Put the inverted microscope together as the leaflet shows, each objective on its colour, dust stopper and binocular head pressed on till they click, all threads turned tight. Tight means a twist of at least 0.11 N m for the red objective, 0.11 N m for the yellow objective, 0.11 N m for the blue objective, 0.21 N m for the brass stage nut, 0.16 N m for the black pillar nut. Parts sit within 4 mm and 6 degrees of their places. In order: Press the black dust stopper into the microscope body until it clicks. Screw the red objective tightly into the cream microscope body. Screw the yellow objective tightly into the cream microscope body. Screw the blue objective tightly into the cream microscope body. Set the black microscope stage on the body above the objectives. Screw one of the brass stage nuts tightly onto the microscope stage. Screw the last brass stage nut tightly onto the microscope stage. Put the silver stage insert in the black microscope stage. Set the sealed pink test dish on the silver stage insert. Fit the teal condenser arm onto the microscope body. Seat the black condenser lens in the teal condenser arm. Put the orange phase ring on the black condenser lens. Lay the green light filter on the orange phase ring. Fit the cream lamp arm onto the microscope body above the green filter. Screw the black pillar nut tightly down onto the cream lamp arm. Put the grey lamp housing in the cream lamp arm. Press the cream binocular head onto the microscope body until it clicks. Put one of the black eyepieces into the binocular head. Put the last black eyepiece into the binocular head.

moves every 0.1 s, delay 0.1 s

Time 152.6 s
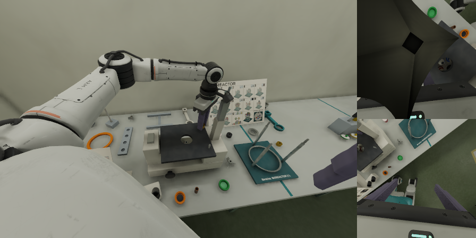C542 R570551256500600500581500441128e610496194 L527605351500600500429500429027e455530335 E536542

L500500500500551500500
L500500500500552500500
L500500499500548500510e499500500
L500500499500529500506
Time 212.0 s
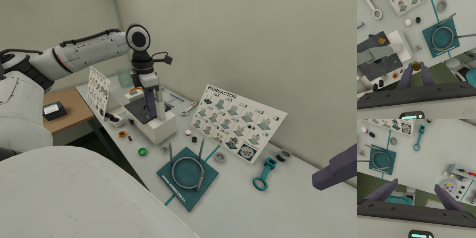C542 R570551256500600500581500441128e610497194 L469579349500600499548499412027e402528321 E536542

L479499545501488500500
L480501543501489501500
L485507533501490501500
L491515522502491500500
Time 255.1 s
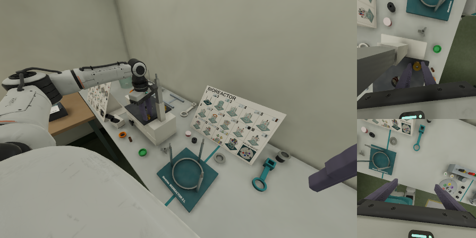C542 R570553256500600500581500441128e610496193 L456608372500600500464500407032e401538320 E536542

L500500500500449500500
L500500500499449500500
L500500500499448500500
L501500500500448500500e500497501
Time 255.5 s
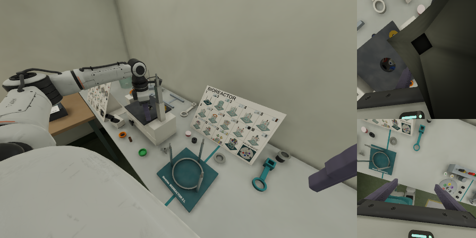C542 R570553256500600500581500441128e610496193 L456608372500600500550500414032e401539321 E536542

L500500500500452500500
L500500500500471500500
L500500500500490500500
hold
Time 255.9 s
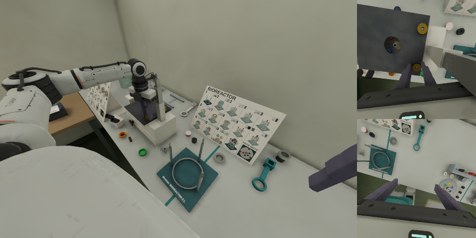C542 R570553256500600500581500441128e610496193 L456608372500600500589500454032e401538321 E536542

L500500500500500500488
hold
hold
hold
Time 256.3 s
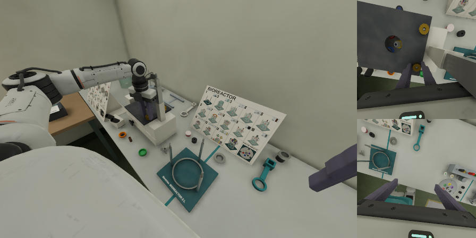C542 R570553256500600500581500441128e610496193 L456608372500600500589500455028e401538321 E536542

hold
hold
L500500500500523500500
L500500500500545500500
L499500500500552500500
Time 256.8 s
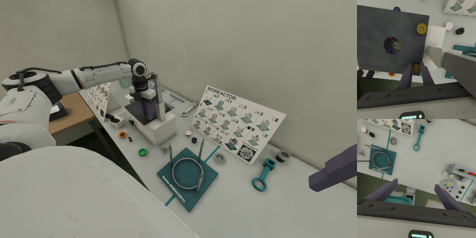C542 R570553256500600500581500441128e610496193 L456608372500600500582500442026e401538321 E536542

L500500500500498500500
L499500500500476500504
hold
hold
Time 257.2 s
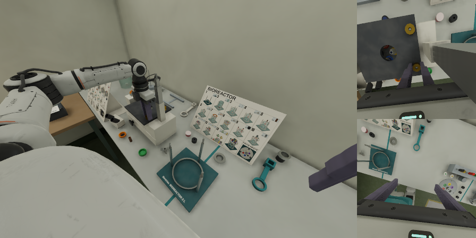C542 R570553256500600500581500441128e610496193 L456608371500600500570500428026e401539321 E536542

L500500500500498500504
L500500500500499500500
L500500500500514500500
L500500500500535500500
L500500500500548500500
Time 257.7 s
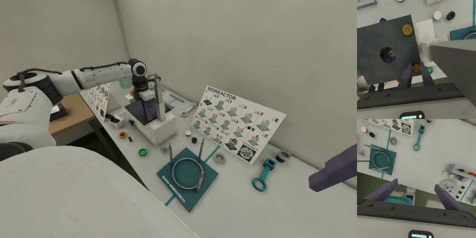C542 R570553256500600500581500441128e610496193 L456608371500600500551500414027e401539321 E536542

L499500500500551500500
L499500501500536500500
L499500501500515500500
hold
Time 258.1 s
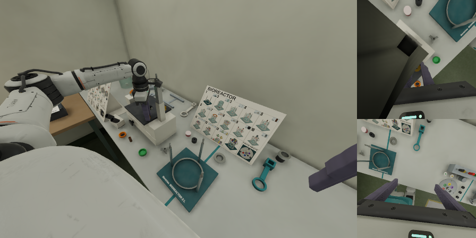C542 R570553256500600500581500441128e610496193 L457608371500600499504499400026e401539321 E536542

hold
L500500500500500500500
hold
hold
hold
L500500500500500500512
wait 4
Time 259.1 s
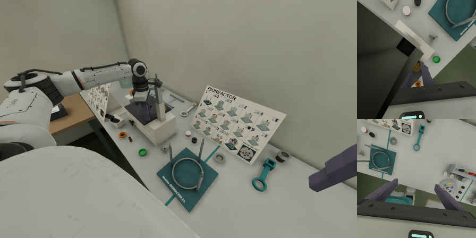C542 R570553256500600500581500441128e610496193 L457608371500600500503500400032e401539321 E536542

hold
hold
hold
Re498505500 L500490501500501500500e500504500
L499479502
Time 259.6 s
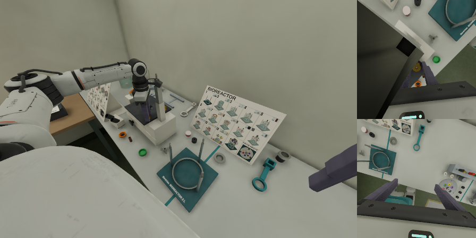C542 R570553256500600500581500441128e610496193 L456607371500600499503499400038e401539321 E536542

L499469501500499500500
L501465499500497500500
L504471492500496500500
L507478485500494500500
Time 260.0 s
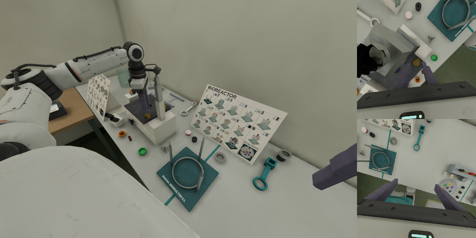C542 R570551256500600500581500441128e610495193 L457592371501600500506500400038e402537321 E536542

L511488472500493501500
L516496460500493500500
L519500453499493500500
L520500451499493500500
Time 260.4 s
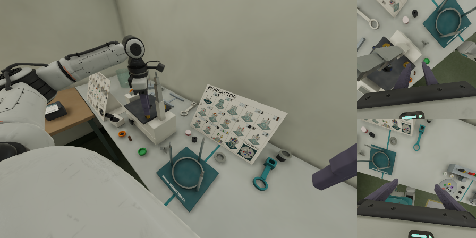C542 R570551256500600500581500441128e610495193 L464587354500600501517501401038e399536319 E536542

L521501451499492500500
L521501450499492500500
L521501450499493500500
L521500450499492500500e511497509
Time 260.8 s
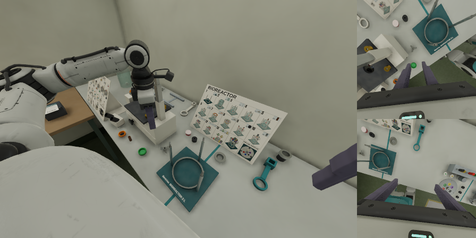C542 R570551256500600500581500441128e610495193 L472587335500600501527501404038e399536319 E536542

Re500498500 L524500452499491500500e519495513
L530501455498491499508
L538501464498491499500
L544500473499490500517
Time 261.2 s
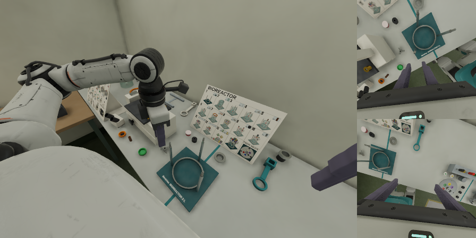C542 R570552256500600500581500441128e610496193 L483588315500600501540501408038e408535325 E536542

L549500486499490500500
L552500500499490499510e554497513
L551501511500491499500e548495508
L550500518500491499511
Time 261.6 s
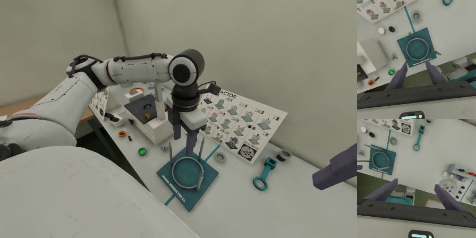C542 R570551256500600500581500441128e610495193 L505587311499600500553500415065e433533334 E536542

L549500522500492499500
L549501523500493499510
L549501524500492499500
L548502524501492499509
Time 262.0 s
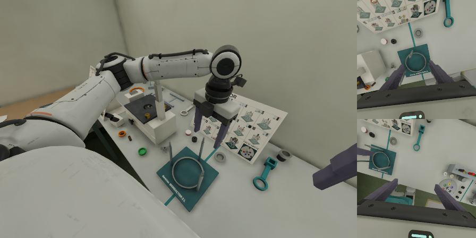C542 R570551256500600500581500441128e610495193 L527587320499600499563500423086e453533335 E536542

L547507523501492499500
L545514523501491499506
L539526520501490499500
L531537516501490499500e525512490
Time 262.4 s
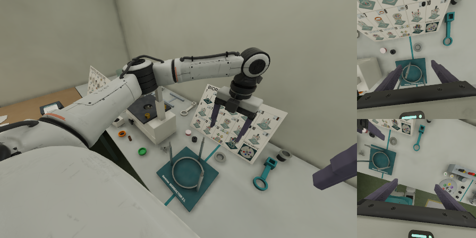C542 R570551256500600500581500441128e610495193 L549593330499600499575500434101e475535330 E536542

L519547511501490499500
L509552507501491499500
L503554504501492499500
L500553503501493499500
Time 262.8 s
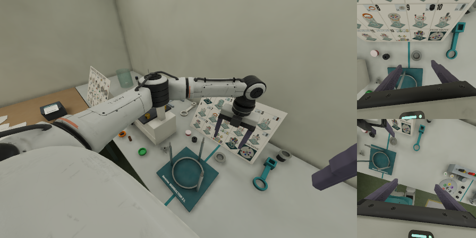C542 R570551256500600500581500441128e610495193 L555613333499600499583501444101e480542327 E536542

L499549501501494499500
L500542500500495499500e501517496
L500532500500497500500e503512495
L500523501
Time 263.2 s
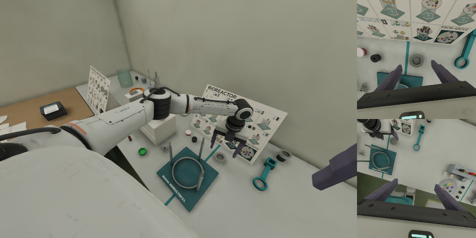C542 R570551256500600500581500441128e610495193 L555635333499600500587501451101e482554324 E536542

L500512501
hold
hold
hold
hold
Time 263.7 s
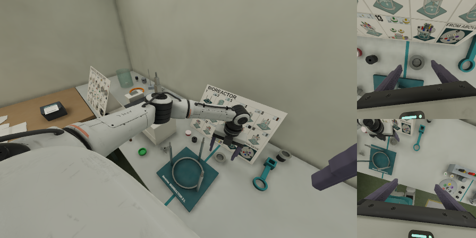C542 R570552256500600500581500441128e610496193 L555638333499600500587500451101e482556324 E536542

L501509500500499499500
L501518499500499499475
L500520499
L500516500
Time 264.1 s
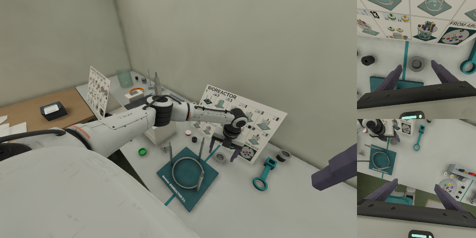C542 R570552256500600500581500441128e610496193 L555643333500600500588500452101e482558323 E536542

L501509500
L500503499
hold
L499500501500500500475
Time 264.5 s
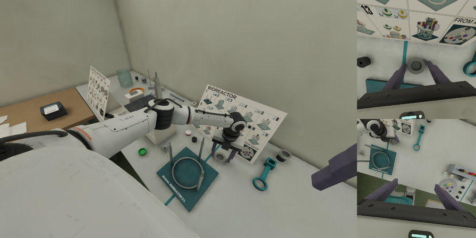C542 R570552256500600500581500441128e610496193 L555646333500600500588500452076e483560322 E536542

L500500501
hold
hold
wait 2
L500492500
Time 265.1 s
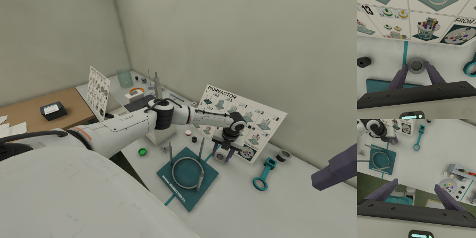C542 R570552256500600500581500441128e610496193 L555646333500600500588500452061e483560322 E536542

L500484500
L500475500
L500468499
L500459500e496478508
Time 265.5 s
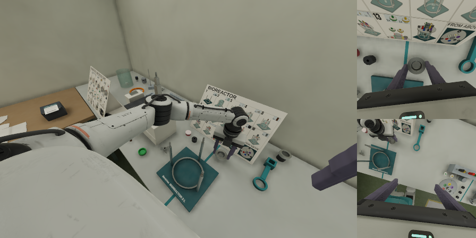C542 R570552256500600500581500441128e610496193 L555638333501600500588500452061e482558324 E536542

L500452500e497474508
L500449500e499475506
L500449500e500476504
L500449500e499473503
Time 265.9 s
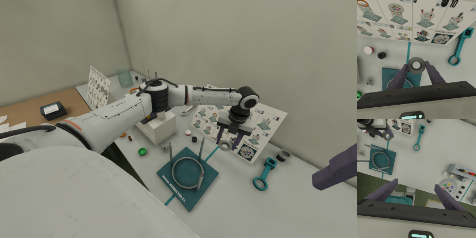C542 R570551256500600500581500441128e610496193 L555616333501600500588500452061e480547327 E536542

L500449500
L498449502
L496450506
L491454514
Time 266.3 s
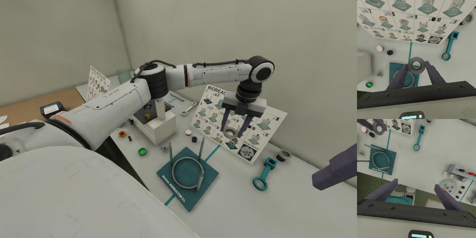C542 R570551256500600500581500441128e610495193 L554591334500600500588500452061e479533328 E536542

L486458521
L480467529
L476476535
L474486540e484491505
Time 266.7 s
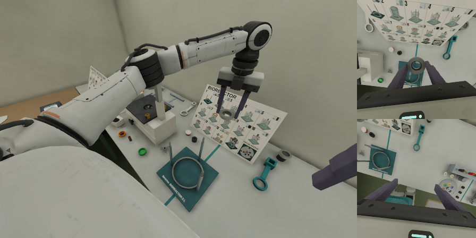C542 R570551256500600500581500441128e610495193 L547577344500600500588499452061e476527329 E536542

L472493542e484493505
L471498542e484496504
L471500542
L470500541
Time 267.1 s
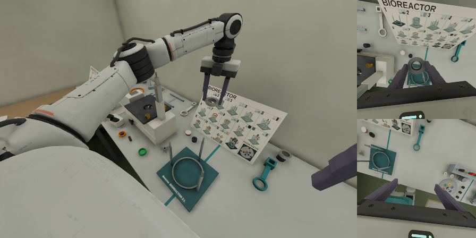C542 R570551256500600500581500441128e610495193 L535574363500600499588499452061e469524331 E536542

L467499539
L464499536
L461500533501500500500
L458500529
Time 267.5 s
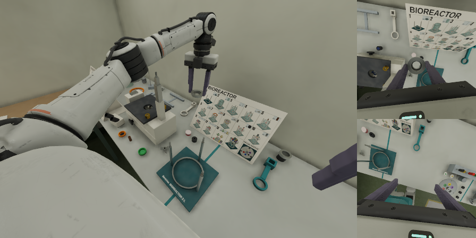C542 R570551256500600500581500441128e610495193 L519574380501600499588499452061e464524332 E536542

L456500525
L453500520e471498504
L451500515
L450499511
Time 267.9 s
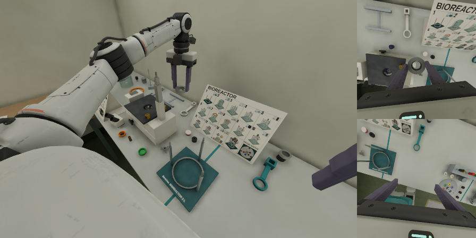C542 R570551256500600500581500441128e610496193 L499574390501600500588500452061e453525334 E536542

L450500507
L450500506
L449500507
L449500507
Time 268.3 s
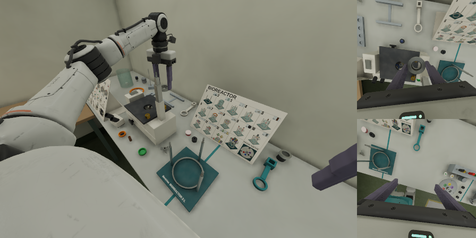C542 R570551256500600500581500441128e610496193 L476574394501600500588499452061e437526334 E536542

L451502506
L457508505e475502493
L465517504e478504494
L478530503
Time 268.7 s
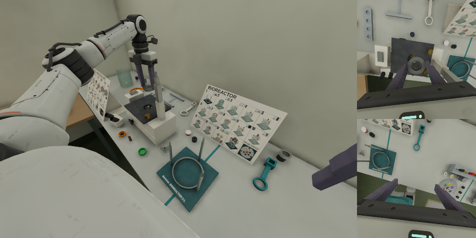C542 R570551256500600500581500441128e610495193 L456576396501600500588499452061e424527332 E536542

L489540502
L496542501
L499538500
L500530500
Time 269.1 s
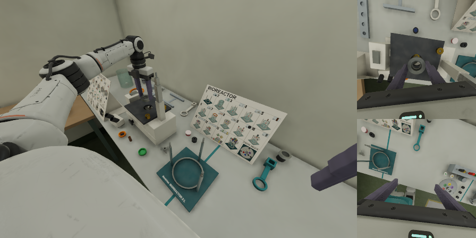C542 R570552256500600500581500441128e610496193 L451594397500600500588500452061e418534330 E536542

L500521500
L501510500
L501502500
hold
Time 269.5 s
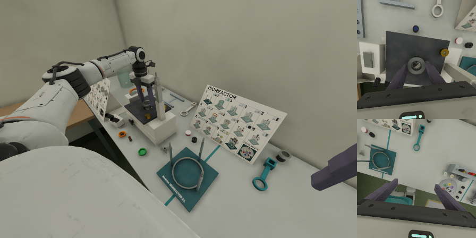C542 R570552256500600500581500441128e610496193 L451602397500600500588500452061e418538330 E536542

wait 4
L500501499
L500503499
L499504500
L499504500
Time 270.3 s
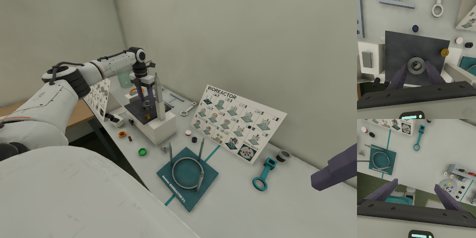C542 R570552256500600500581500441128e610496193 L451603397500600500588500452061e417538330 E536542

L500504500
L500504500
L500504500
L500504500
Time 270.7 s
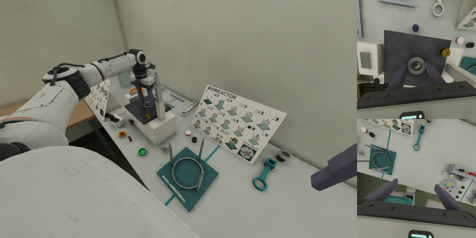C542 R570552256500600500581500441128e610496193 L451605397500600500588500452061e417539330 E536542

L500505500
L500505500
L500504500
L500504500
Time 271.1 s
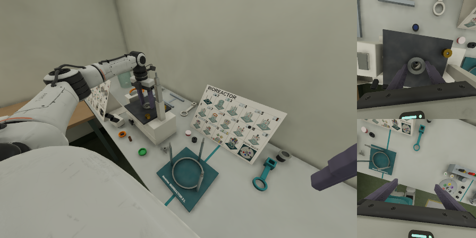C542 R570552256500600500581500441128e610496193 L451607397500600500588500452061e417539330 E536542

L500504500
L500504500
L500503500
hold
hold
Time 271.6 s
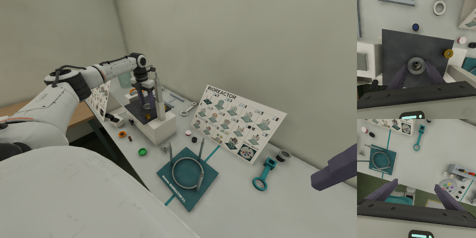C542 R570552256500600500581500441128e610496193 L451608397500600500588500452061e417540330 E536542

L500500500
hold
hold
hold
L500501500500500500511
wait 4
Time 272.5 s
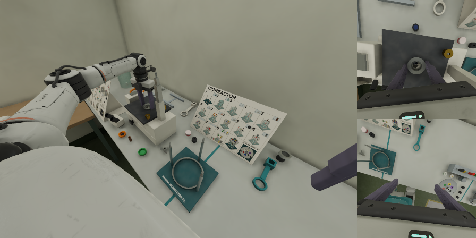C542 R570552256500600500581500441128e610496193 L451608397500600500588500452071e417540330 E536542

hold
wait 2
L500496500
L500490499
L500481499500501501500
